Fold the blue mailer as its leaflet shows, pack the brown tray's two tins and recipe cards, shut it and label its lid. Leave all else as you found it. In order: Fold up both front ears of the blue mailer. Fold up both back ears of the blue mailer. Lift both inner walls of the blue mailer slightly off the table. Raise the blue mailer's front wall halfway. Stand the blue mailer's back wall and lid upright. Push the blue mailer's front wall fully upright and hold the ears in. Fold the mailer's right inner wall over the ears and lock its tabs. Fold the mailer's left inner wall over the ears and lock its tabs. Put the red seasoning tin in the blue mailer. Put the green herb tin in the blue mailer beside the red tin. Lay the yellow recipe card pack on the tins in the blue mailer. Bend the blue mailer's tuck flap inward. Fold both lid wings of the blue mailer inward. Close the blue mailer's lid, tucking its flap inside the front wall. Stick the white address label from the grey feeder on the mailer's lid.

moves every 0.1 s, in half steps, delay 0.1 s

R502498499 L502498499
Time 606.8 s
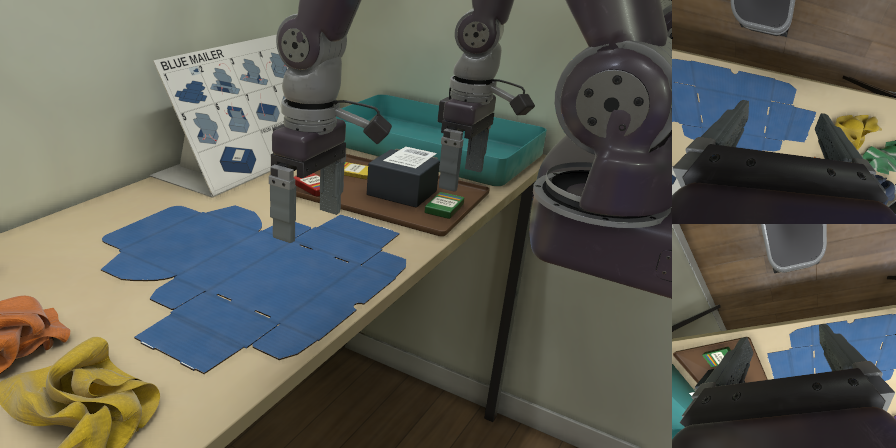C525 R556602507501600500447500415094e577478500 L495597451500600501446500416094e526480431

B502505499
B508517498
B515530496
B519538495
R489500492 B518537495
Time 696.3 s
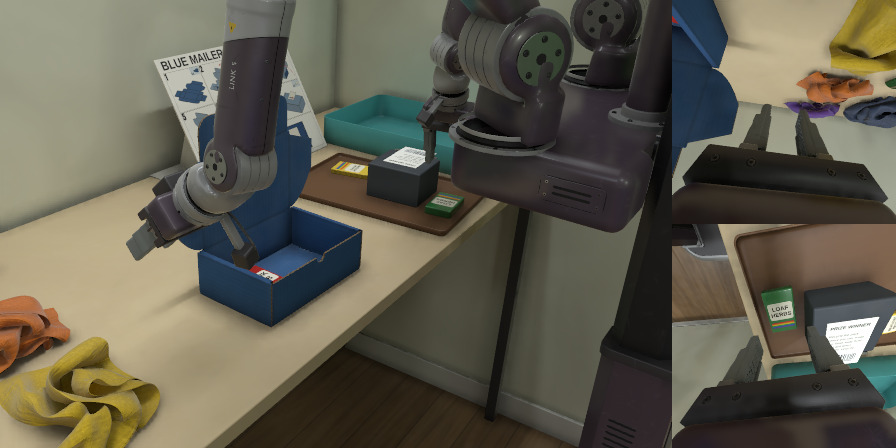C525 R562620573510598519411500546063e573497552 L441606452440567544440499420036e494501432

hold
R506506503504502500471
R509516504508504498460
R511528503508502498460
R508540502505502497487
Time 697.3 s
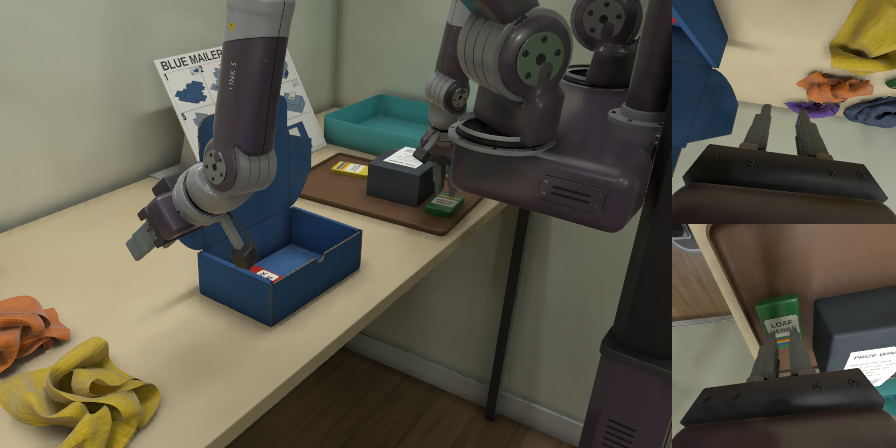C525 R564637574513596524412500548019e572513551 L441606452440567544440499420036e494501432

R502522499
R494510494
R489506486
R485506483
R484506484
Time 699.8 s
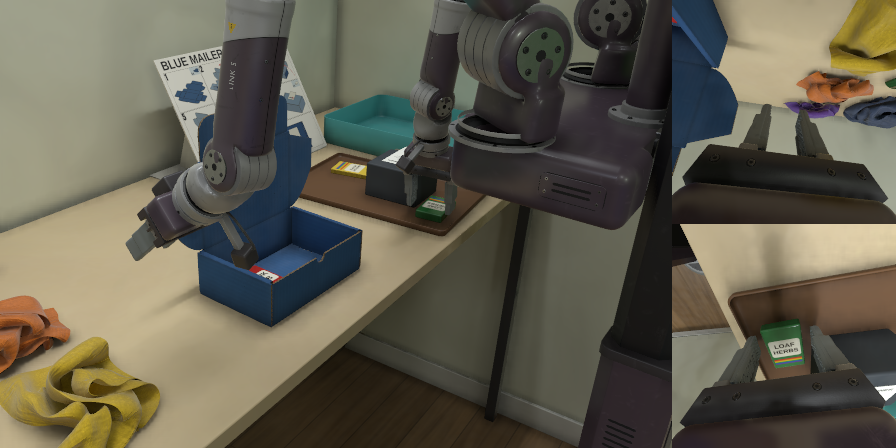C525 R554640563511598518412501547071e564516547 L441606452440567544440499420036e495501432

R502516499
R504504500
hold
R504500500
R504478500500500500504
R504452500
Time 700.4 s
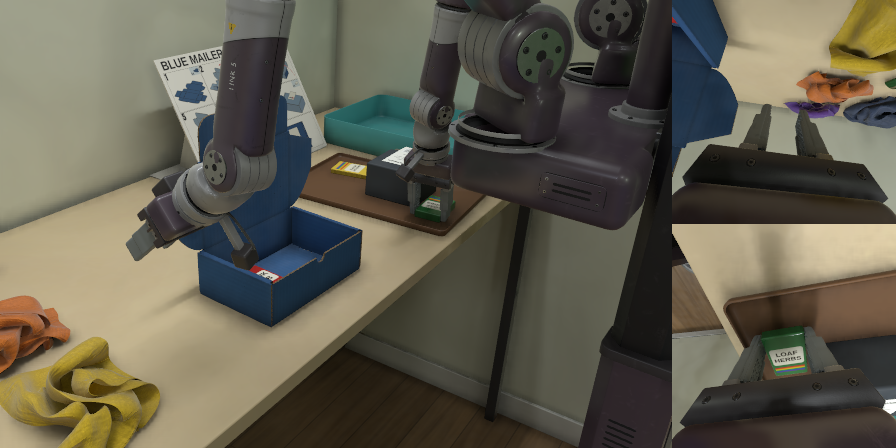C525 R554643563510598518412500548055e564519546 L441606452440567544440499420036e495501432

R503432501
R503426501
R503420501
R503422501499500498500
R504448500
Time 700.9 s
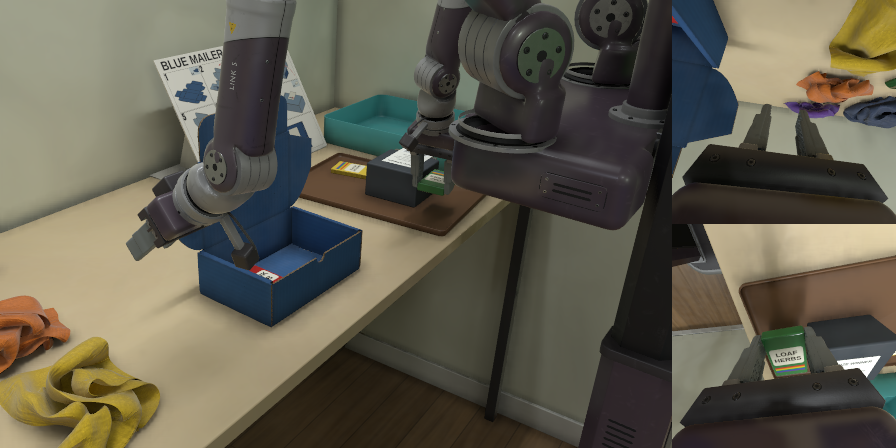C525 R554626563509598518412500548055e567504545 L441606452440567544440499420036e495501432

hold
hold
hold
R463496464500474500490
R425496424500446500500
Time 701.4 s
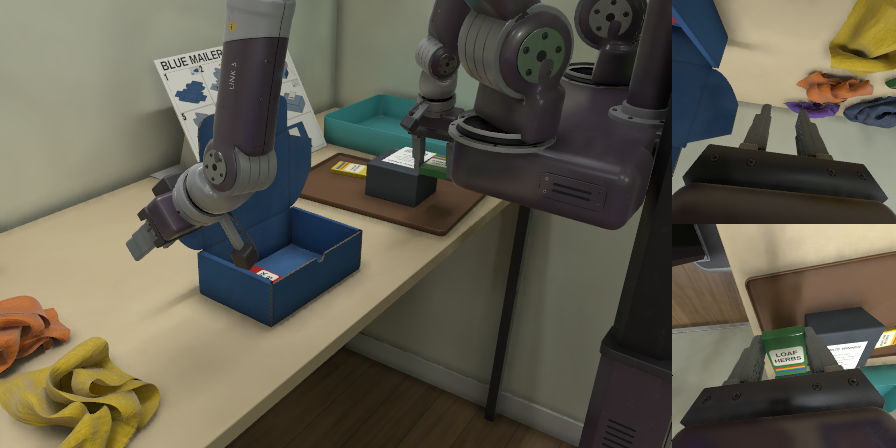C525 R555620562510598518412501547055e569498545 L441606452440567544440499420036e495501432

R408496403500436500500
R408496403498436501500
R409496405497436502500
R410496407497436502500
R412496406497434502500
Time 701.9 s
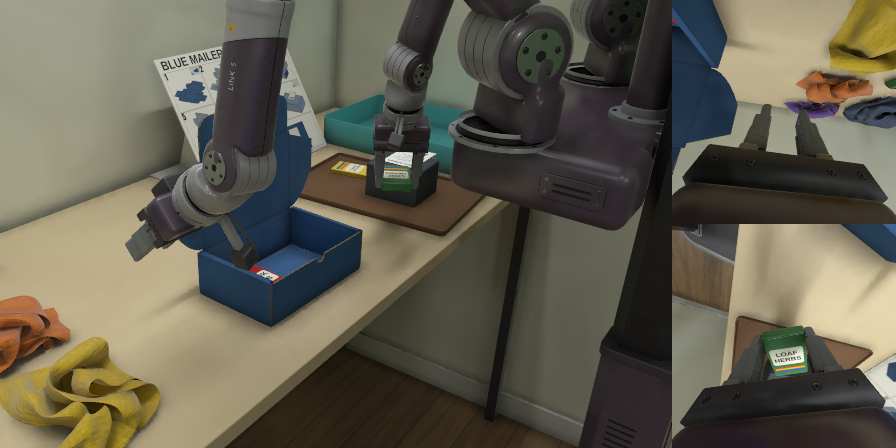C525 R534619542501598522400501501055e559499528 L441607452440567544440499420036e495501432

R411496404498434501500
R408496403498436501500
R409496405498436501500
R416500408498436501500
R427512420498440501500
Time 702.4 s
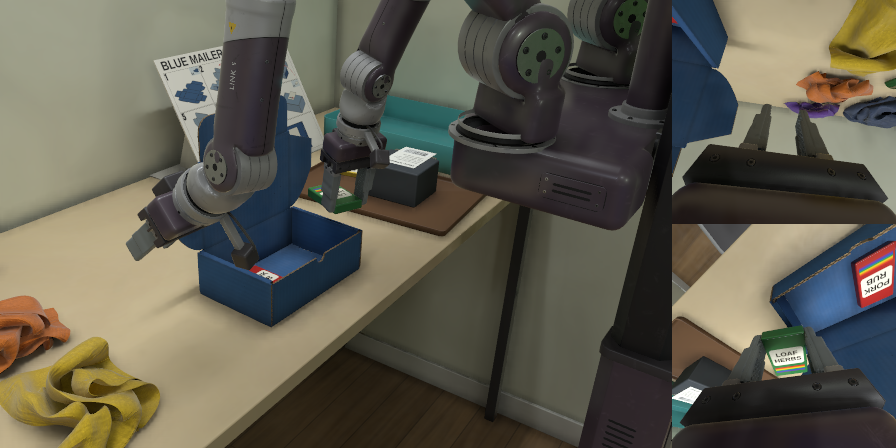C525 R507619515489598517420502439055e550504514 L441606452440567544440499420036e495501432

R452540447498462504500
R475568473498486504500
R492586491
R499588498
R503570501
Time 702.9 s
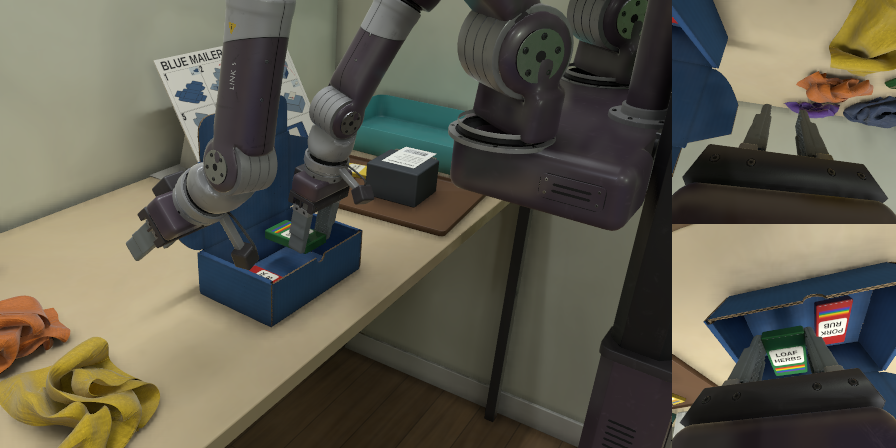C525 R495632502485598513440501420055e542519507 L441606452440567544440499420036e495501432

R503546501499500503511
R503520501
R503504501
hold
hold
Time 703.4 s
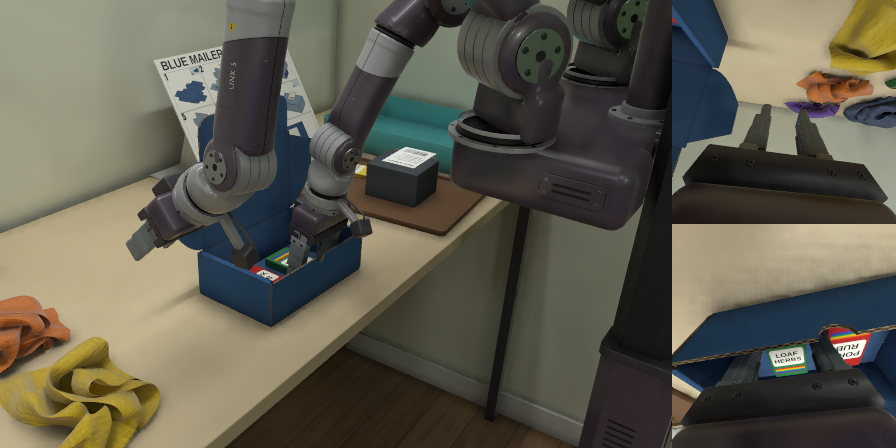C525 R495644502484598512440500420066e541529507 L441606452440567544440499420036e495501432

hold
R502490499
R502452499
R503410501
R506392506
R512400516501498497503
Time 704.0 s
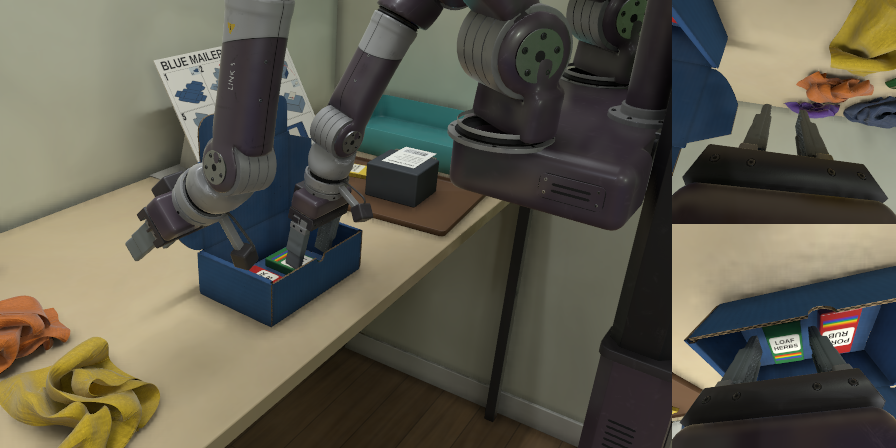C525 R495634502483598512440500420066e543521507 L441606452440567544440500420036e495501432

R527432549498500492500
R541462581493500488504
R552484604490500487500
R559496616492500486503
R559500621492500486500
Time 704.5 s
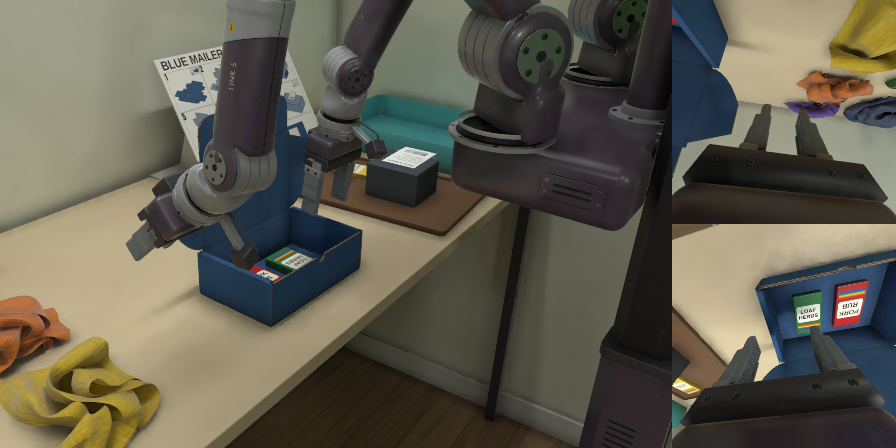C525 R501618514488599508441500419071e547503519 L441606452440567544440500420036e495501432

R557500620492500486500
R549500622493498488500
R539502626495496491500
R525502629499492494500
R514502634501490497503
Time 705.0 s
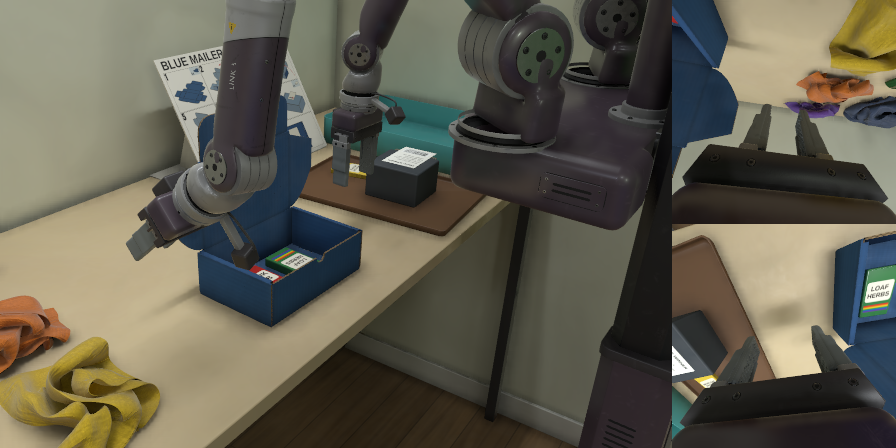C525 R515619549499600499442499418074e549501542 L441606452440567544440499420036e495501432

R508502635502488499500
R506504636502488499500
R505504634503488501500
R505502634503488501500
R505502634504488500500
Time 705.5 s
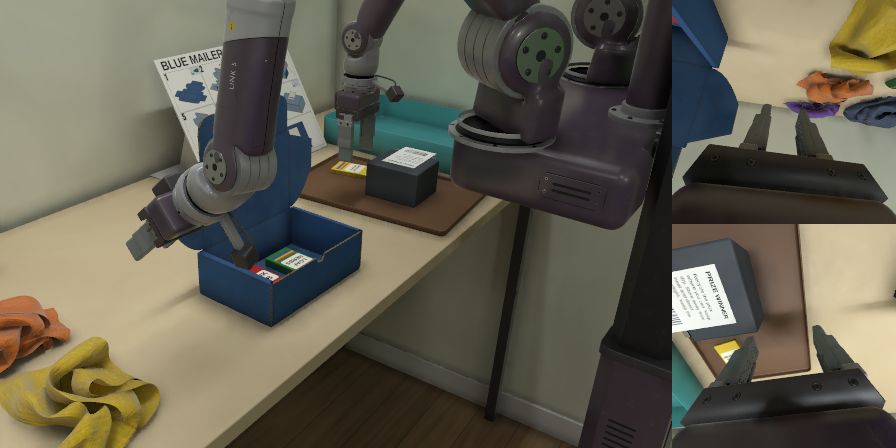C525 R516620584500600499452499412077e552507564 L441606452440567544440499420036e495501432

R505502634503488501500
R505504634503488501500
R506504624503488501500
R506502580
R504500530
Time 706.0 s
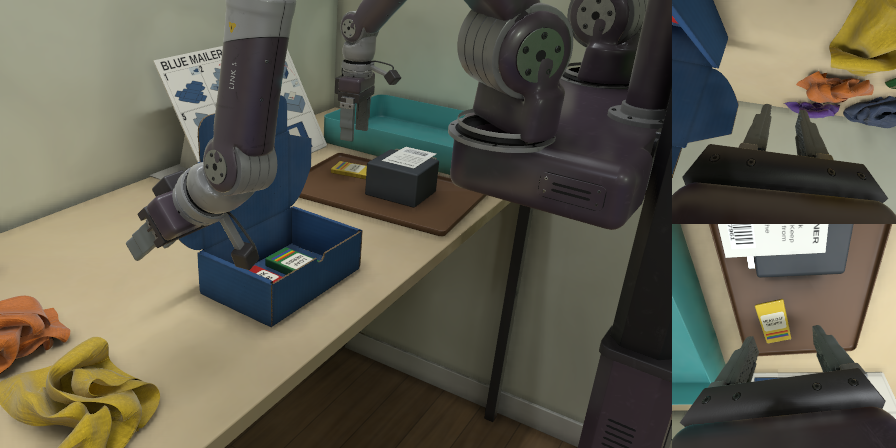C525 R516620619501600499462499408077e556522581 L441606452440567544440499420036e495501432

hold
hold
hold
hold
hold
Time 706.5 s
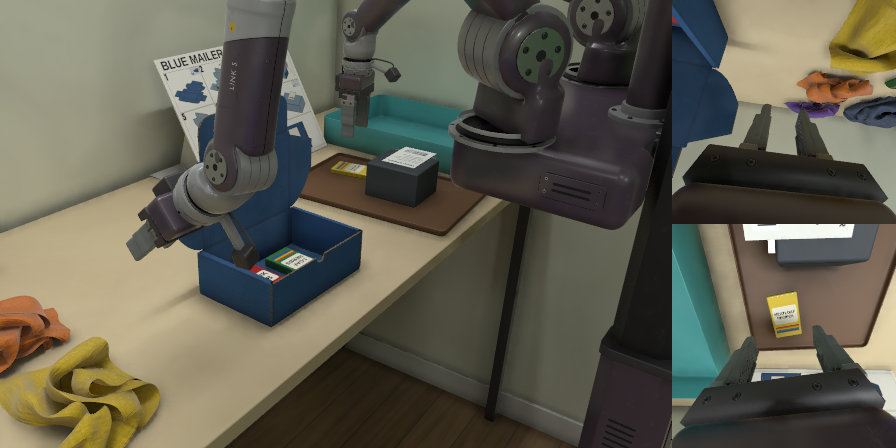C525 R516621622500600500462500407077e557524583 L441606452440567544440499420036e495501432

R500500500
hold
hold
hold
R504528495
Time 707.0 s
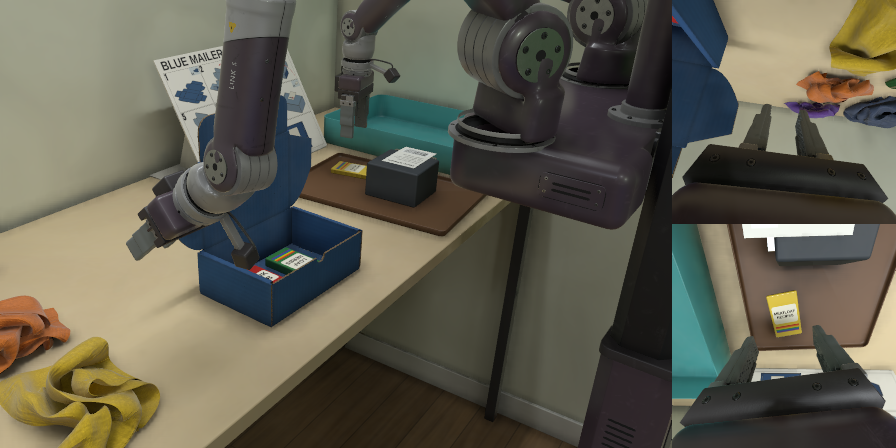C525 R516621623500600500462500407077e556524583 L441606452440567544440499420036e495501432

R505558492
R504570495
R503564498
R503558498
R503550498
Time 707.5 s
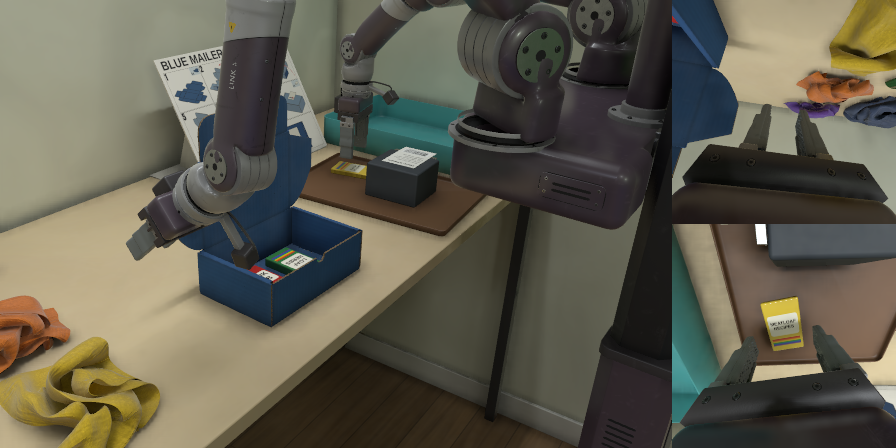C525 R516634622501600500462500407077e555535583 L441606452440567544440499420036e495501432

R502540499
R503528501
R503516501
hold
hold
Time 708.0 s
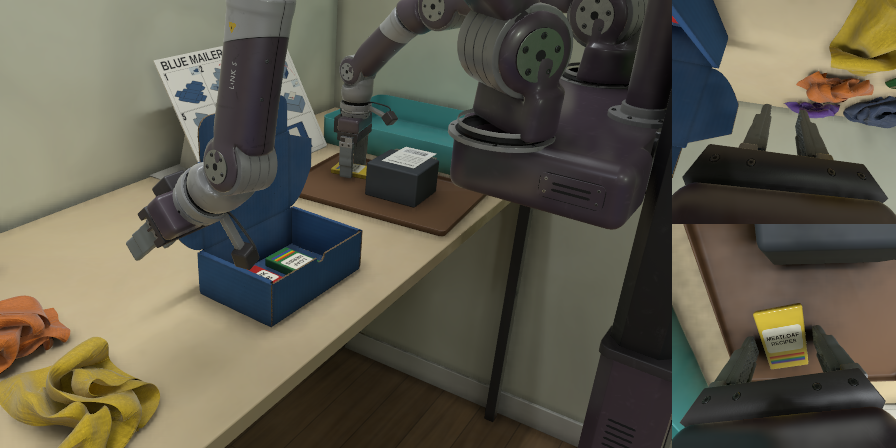C525 R516644621501600500462500407077e555544583 L441606452440567544440499420036e495501432

R502498499500500500473
hold
hold
hold
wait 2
R503494501501500502504
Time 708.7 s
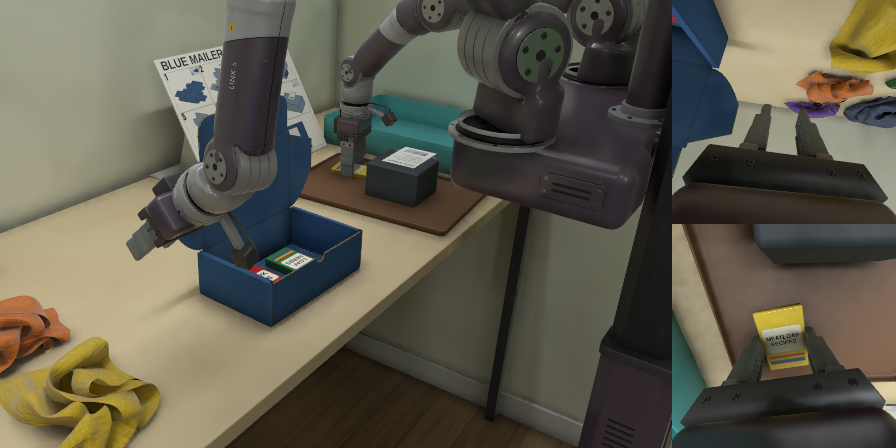C525 R516644621501600500462500407057e555545583 L441606452440567544440499420036e495501432

R503472501
R502448499
R503432498
R503426498
R503418501
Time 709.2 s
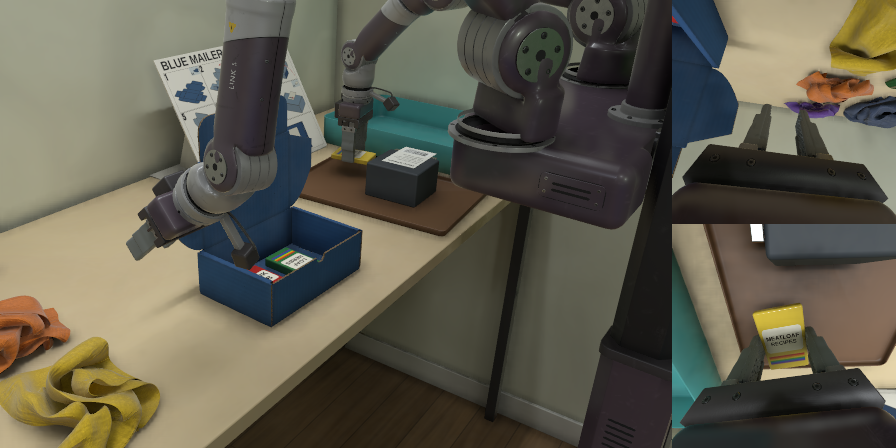C525 R516634621499600501462501407057e555535583 L441606452440567544440499420036e495501432

R503420501
R503446501
hold
hold
R502500499
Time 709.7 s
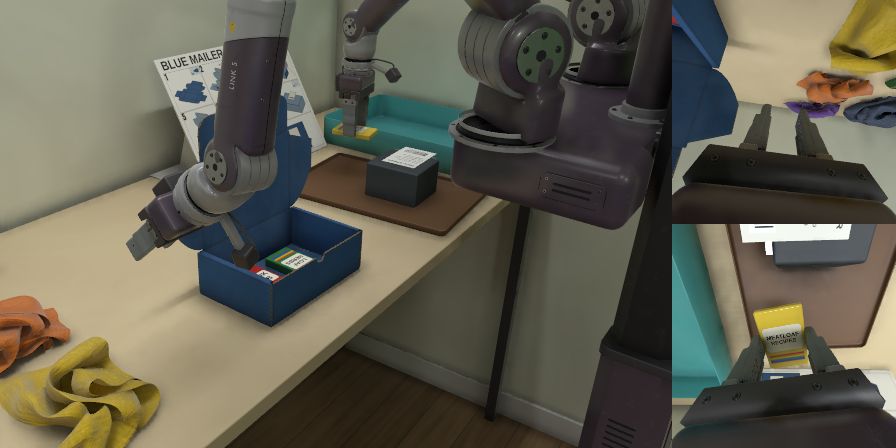C525 R516620621500600500462500407057e557523582 L441606452440567544440499420036e495501432

hold
hold
R503496498
hold
hold
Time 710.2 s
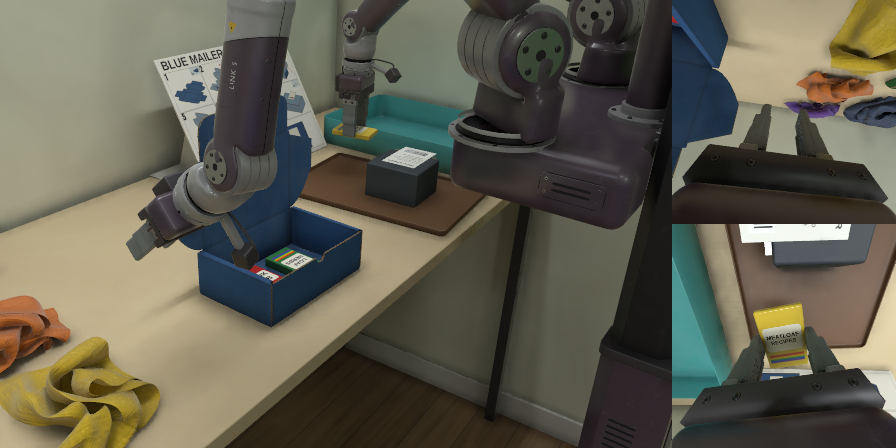C525 R516620621500600500462500407057e557522582 L441606452440567544440499420036e495501432

hold
R502496445500506500490
R502496390500512500500
R501492365500512500500
R503492364497512499500
R502494366497512499500
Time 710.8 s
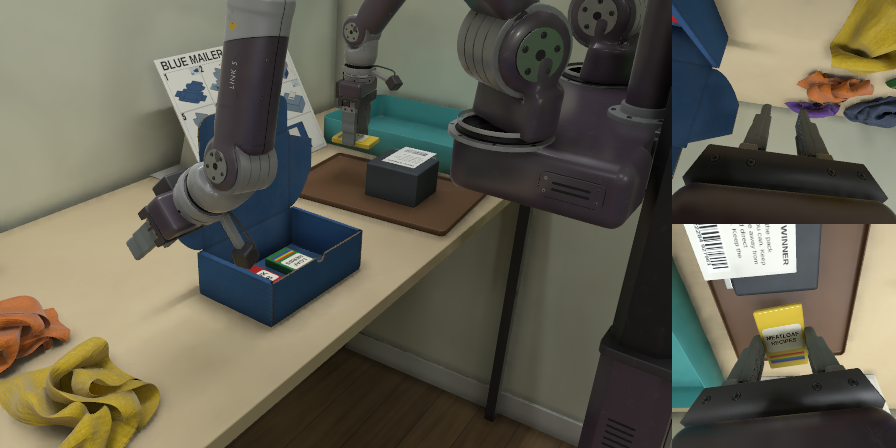C525 R516620607500600501457501410057e554512573 L441606453440567544440499420036e495501432

R501496367497512499500
R501496367497512499500
R502496366496512500500
R501496367496512500500
R493496370497512499500
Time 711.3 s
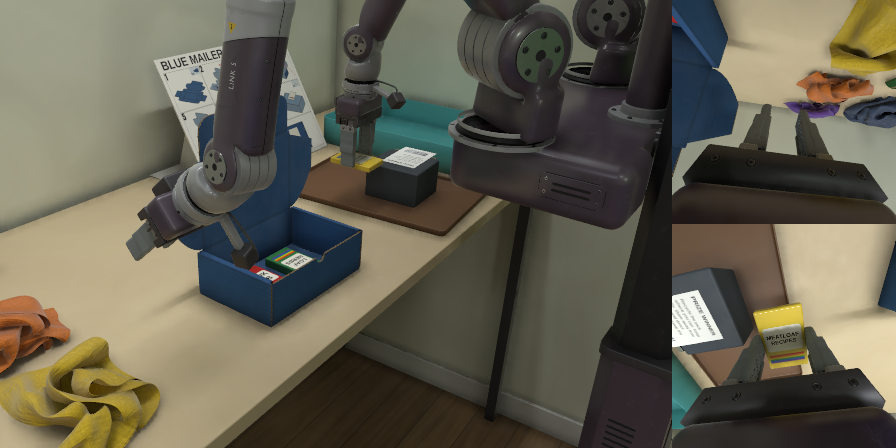C525 R516619571500600501447501415057e551503553 L441606452440567544440499420036e495501432

R479496373497508499500
R463496378498506501500
R446498385
R435498390
R428498389
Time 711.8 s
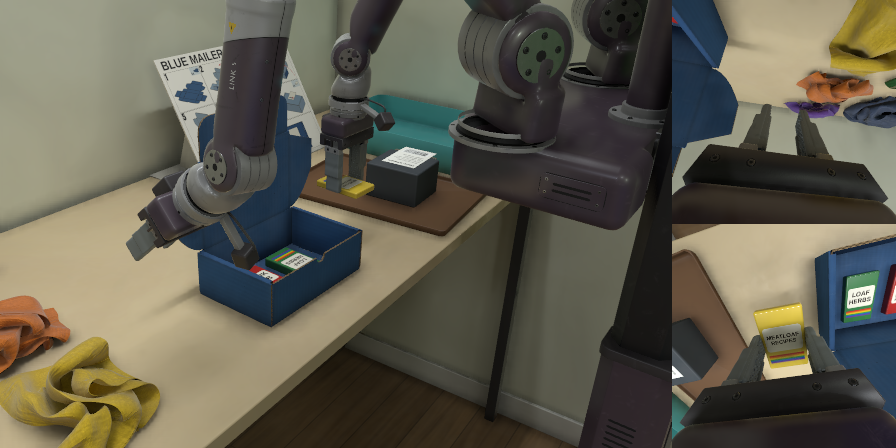C525 R510619538500600501440501420057e546503532 L441606452440567544440499420036e495501432

R425498389
R426500390
R432504396497500502500
R446524416
R461546442
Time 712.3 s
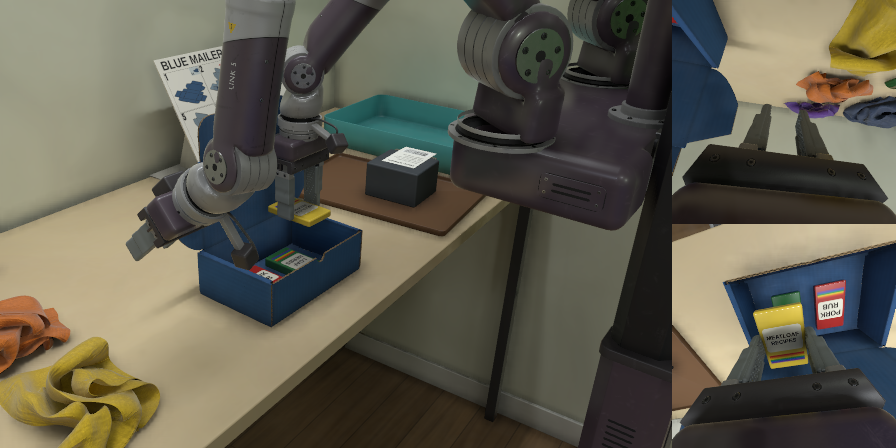C525 R489619506501600501440501420057e539515516 L441606452440567544440499420036e495501432

R480572470
R494586490
R502572499
R503546501499498503511
R503522501
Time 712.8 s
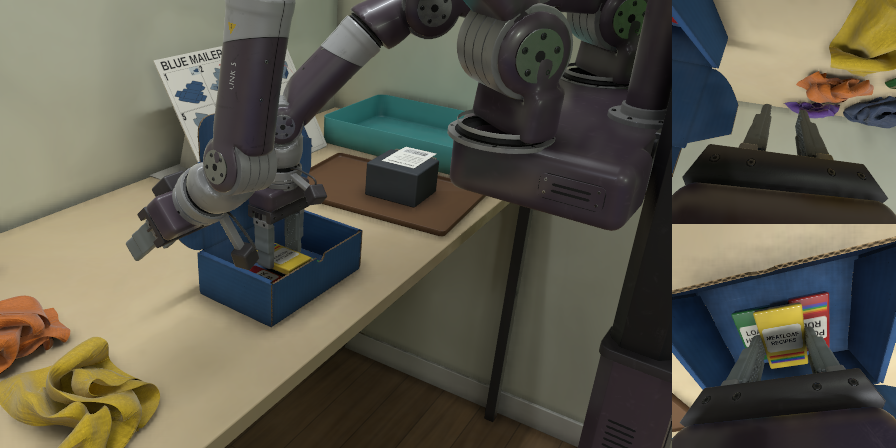C525 R483637498501600500440500420057e535535511 L441606452440567544440499420036e495501432

R503506501
hold
hold
R503498501
R503492501
R503454501
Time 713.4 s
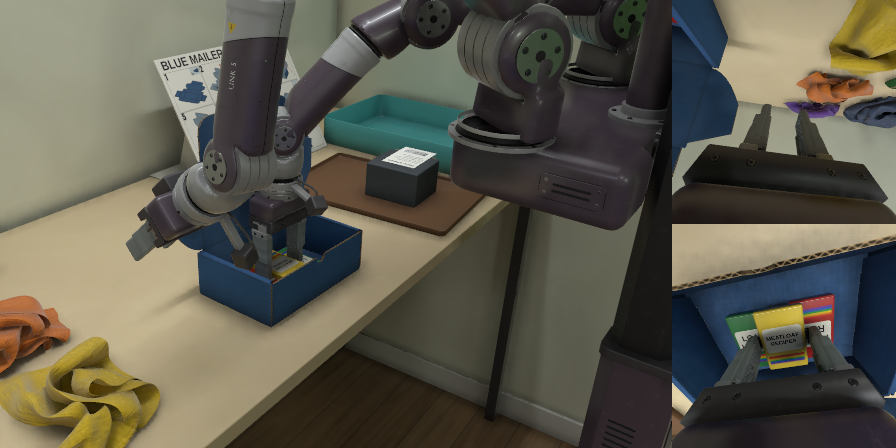C525 R483640498500600500441500419068e535538511 L441606452440567544440499420036e495501432

R504416502
R515408514
R530420531499500498494
R550444557
R569466578502502499489
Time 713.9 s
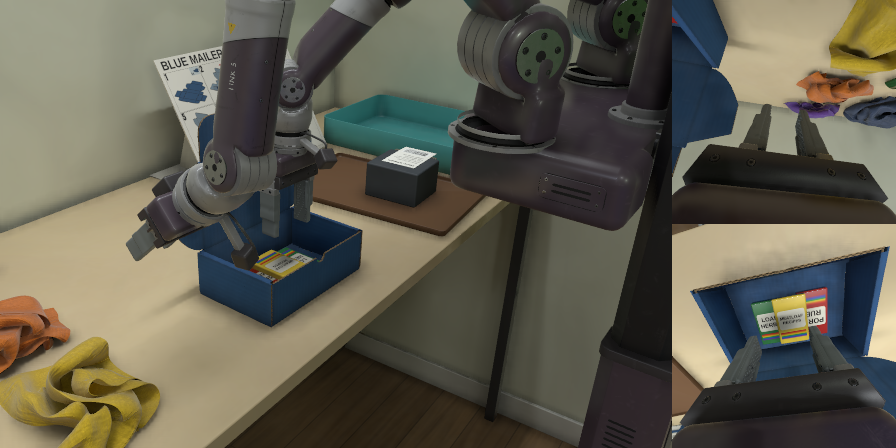C525 R487621503499600499441499419062e537520513 L441606452440567544440500420036e495501432

R579478590
R582480591501500497495
R583478593
R583478593502500499495
R583480593
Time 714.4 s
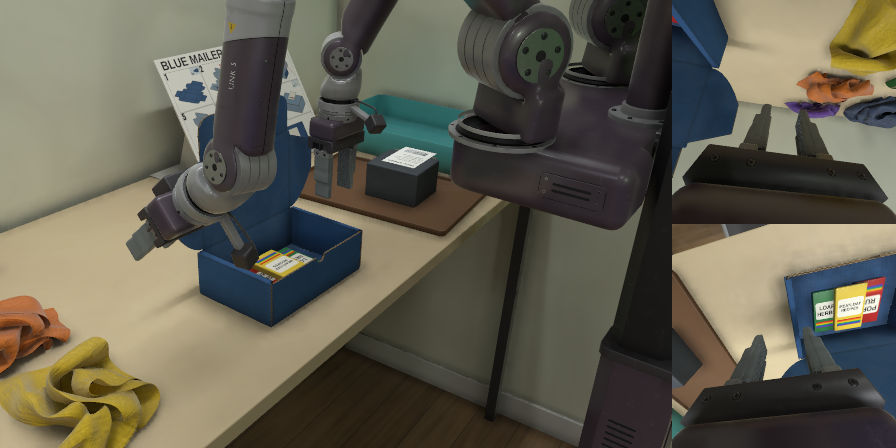C525 R505616524499600499441499420052e546502526 L441606452440567544440500420036e495501432

R583480593502500499495
R583480593
R584480592502500496495
R583480593
R580482588
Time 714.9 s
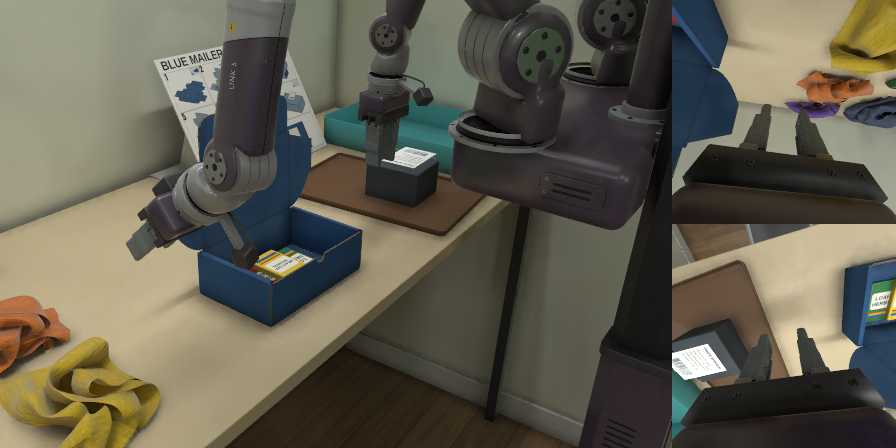C525 R526611548499600499441499420037e557491542 L441606452440567544440500420036e495501432

R551488556
R521496520
hold
hold
hold
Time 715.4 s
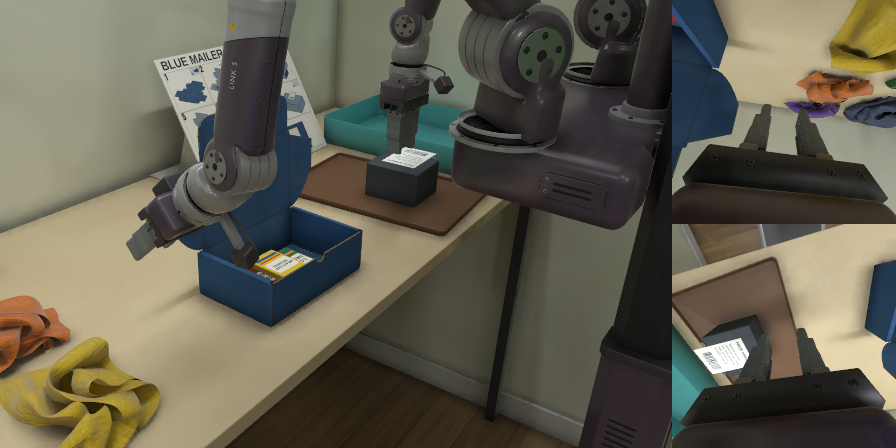C525 R537609560500600500441500420037e563488549 L441606452440567544440499420036e495501432

B496505500
B489514500
B481525500
B475534500
B469542501
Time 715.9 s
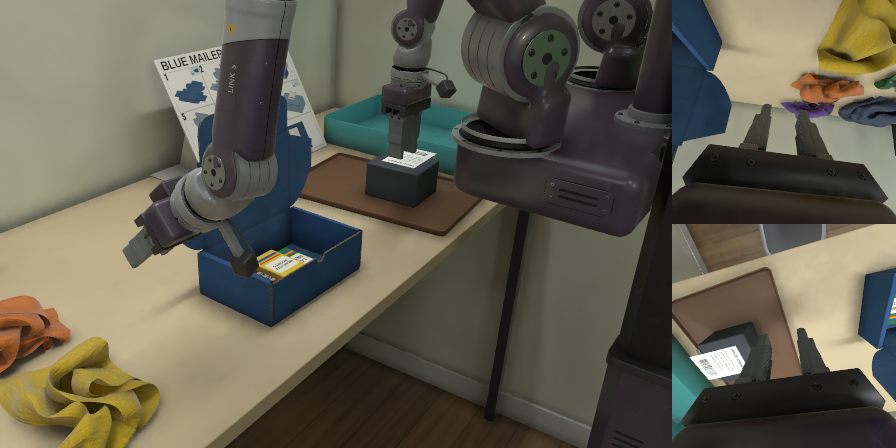C525 R537609555500600499441499420037e563488542 L442606447440567543440499420036e495501425

B465548501
B462551501
B461551500
B462551500
B465547500
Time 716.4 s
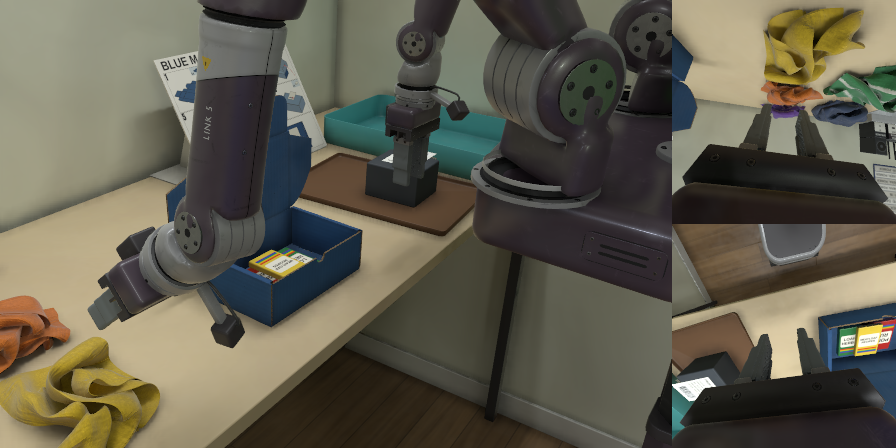C525 R537609518501600500441500419037e563488510 L441606410440567544440500420036e495501393

B469541501
B475533501
B482525500
B489515500
hold
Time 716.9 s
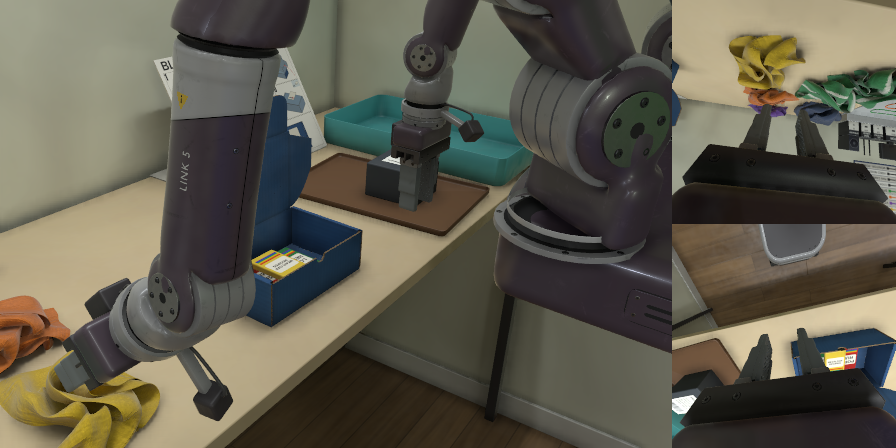C525 R537608495500600500441500419037e563488485 L442606387440567544441500420036e495501368

hold
hold
hold
hold
hold
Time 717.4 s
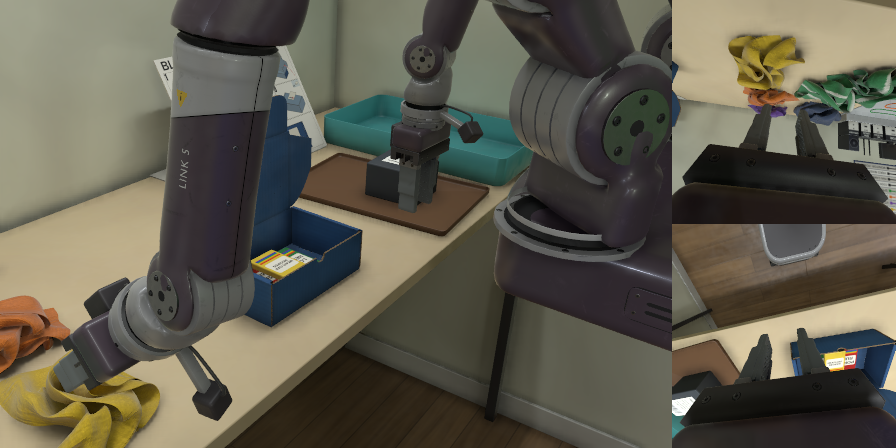C525 R537609495501600500441500419037e563488483 L442606387440567544441499420036e495501366

hold
hold
hold
hold
R501498502
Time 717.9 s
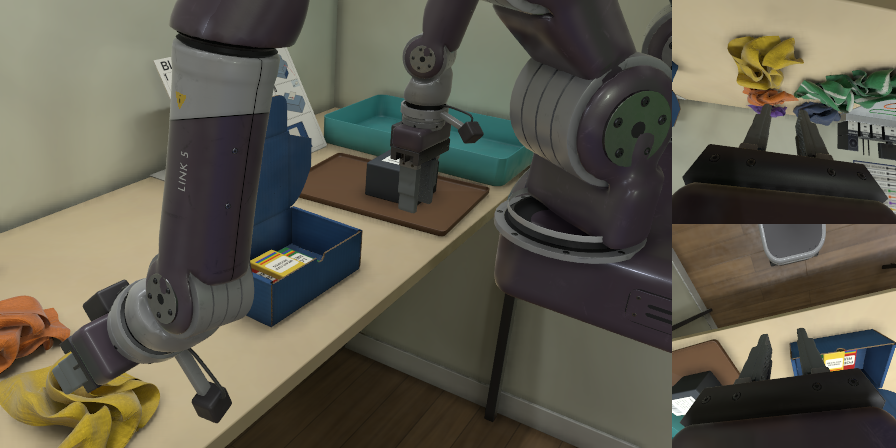C525 R537609495500600500441500419037e563488483 L442606386440567544441499420036e495501366

R492498510503498505500
R468498528509496511500
R440494551516492519500
R410488576522488529500
R383478594527484538500e482514524 Le501500502
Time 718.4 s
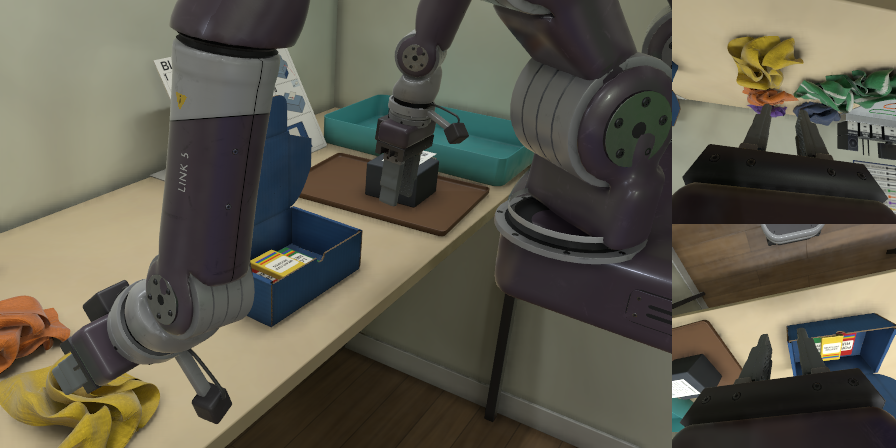C525 R527608502490599507445501417037e562489485 L442606386440567544441499420036e495501366

R358462606530480547500e480518530
R339444608532474555500e482526533
R329422607534466561500e486532536
R331404594531460565500
R342392574528452564500
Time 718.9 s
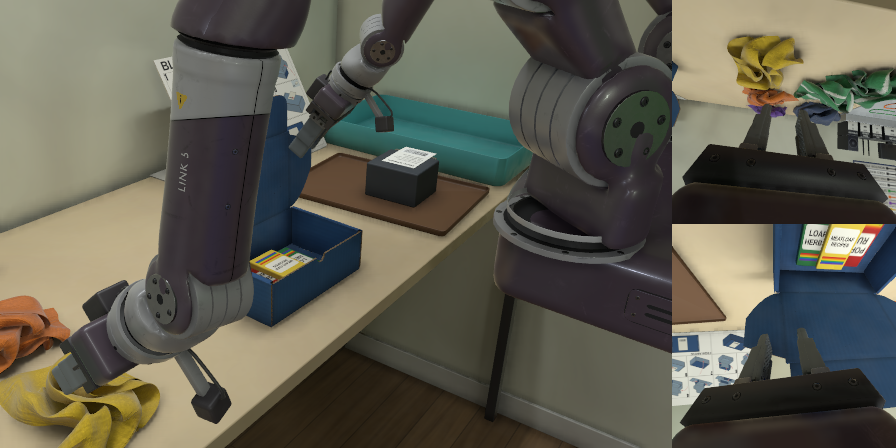C525 R490598526449583523462503407037e557495493 L442606386440567544441499420036e496501366

R363390550525444559500
R394402525522438550500
R430420504519432540500
R471446489515430526500
R510478485513430511500
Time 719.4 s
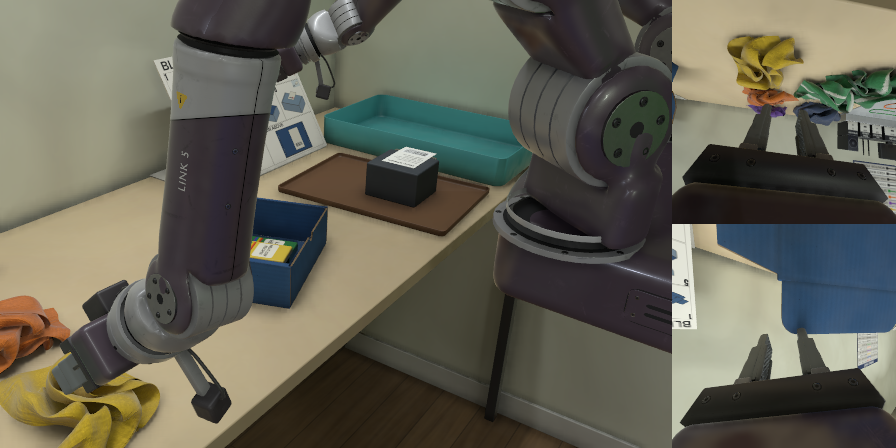C525 R456572536411544492517516403037e553506506 L442606386440567544441499420036e496501366

R544508488513434495500
R572532500512440481500
R591554514512450470500
R604574527512458461500
R600584537511468456500
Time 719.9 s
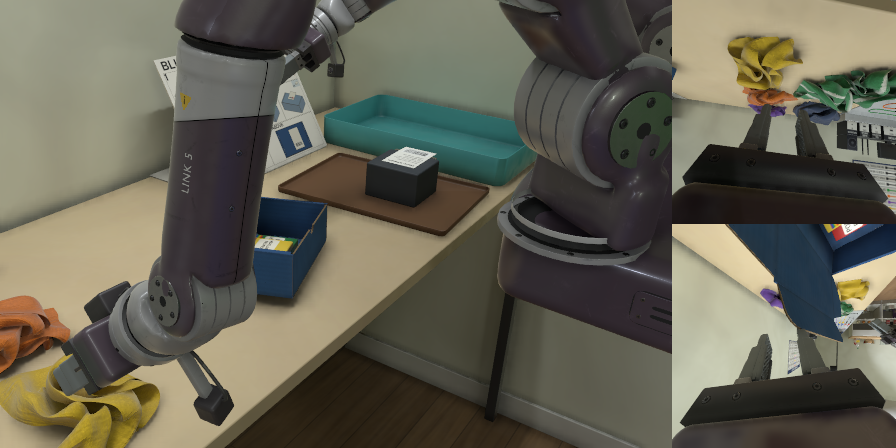C525 R472575536433557453566518427037e556518518 L442606385440567544441500420036e496501366

R591564542514478460500
R583544535512486465500
R573528527509490472500
R555516519507494480500
R532510511505496488500
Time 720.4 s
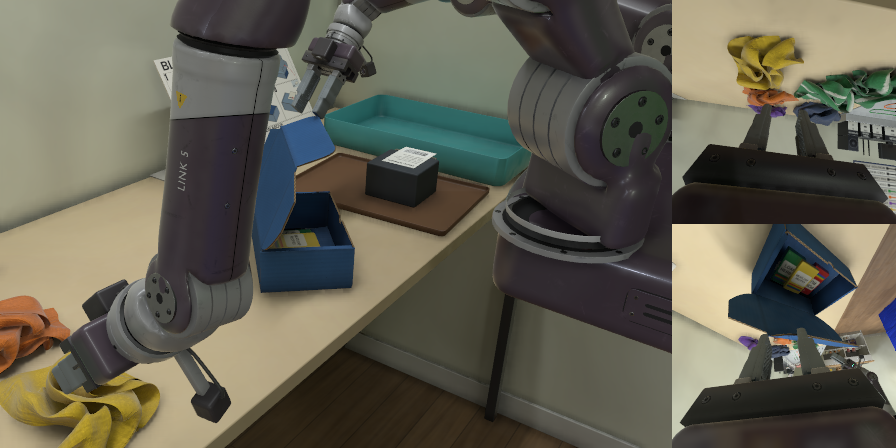C525 R493588545462578450580500440037e559528524 L442606386440567544441499420036e496501366

R512502505503498494500
R504500500
hold
hold
hold
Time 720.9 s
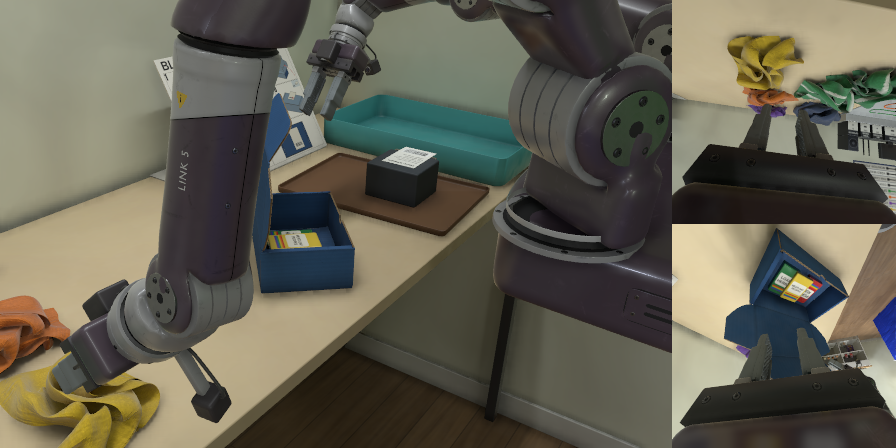C525 R495589546466580451580498441037e559530524 L442606386440567544441499420036e496501366

hold
hold
hold
R505498497 L508482553504512500500
R505498497 L516466607507524500500
L520460630507530500500
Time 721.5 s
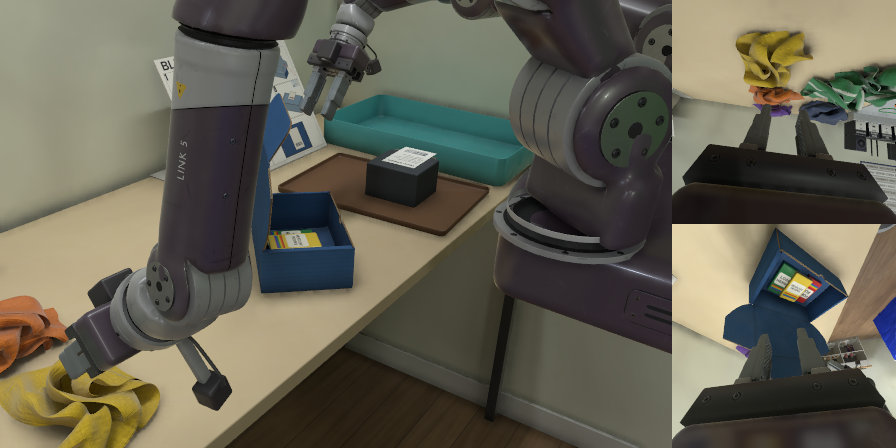C525 R495589546466580451580498441037e559529524 L442604394443566548436501423036e496500368

L520460630509532499500
L520460630510532501500
L520458625510532501500
L520460625512532500500
L521458627512532500500
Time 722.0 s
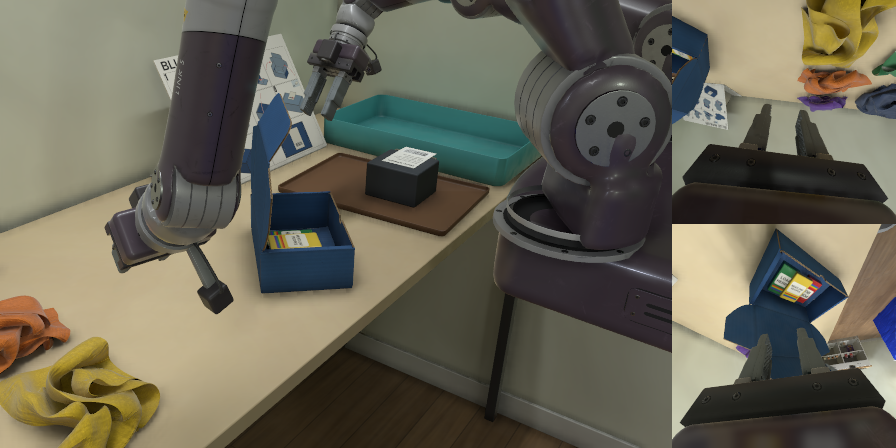C525 R495589546466580451580498441037e559529524 L447594428459562567417506444036e496494386

L518460622510532501500
L515462616509536499500
L510468605507548500500
L505470592505560504500
L501474581503566505500
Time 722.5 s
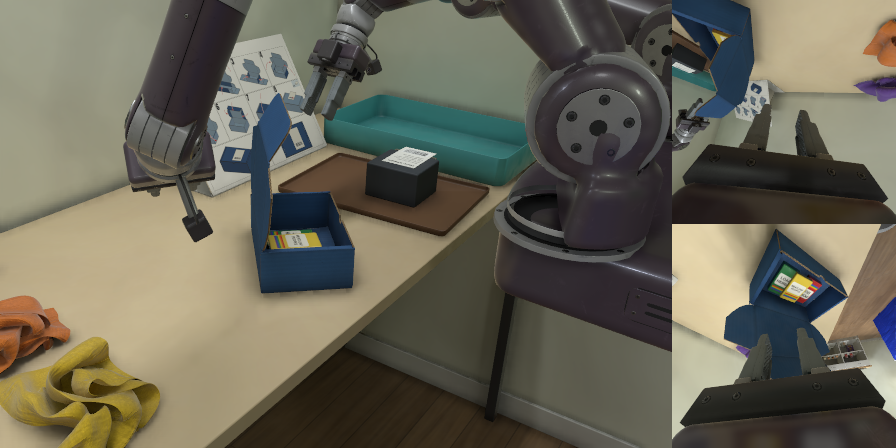C525 R495589546466580451580498441037e559529524 L451585460486557581403508478036e495493401

L499476574501568506500
L499478570500568504500
L498478568500564504500
L498482557502554503500
L499486547502544503500
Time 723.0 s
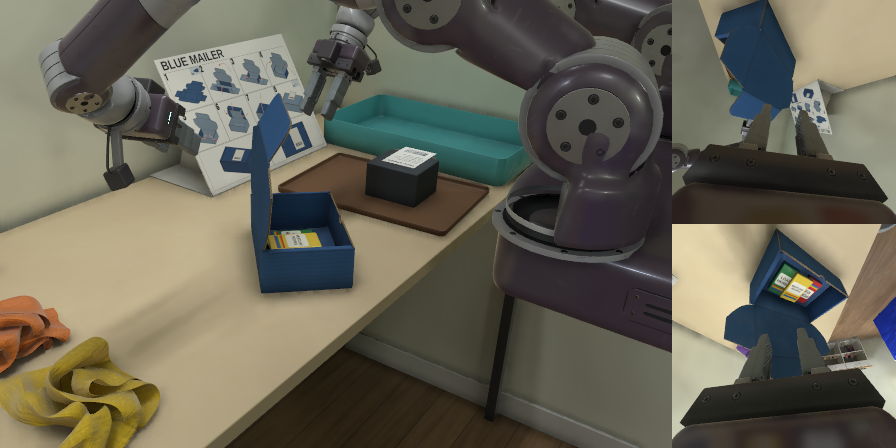C525 R495589546466580451580498441037e559529524 L450579479533557575407504538036e486507412

L498486540502538503500
L501490530501528502500
L504496511
hold
L505496497
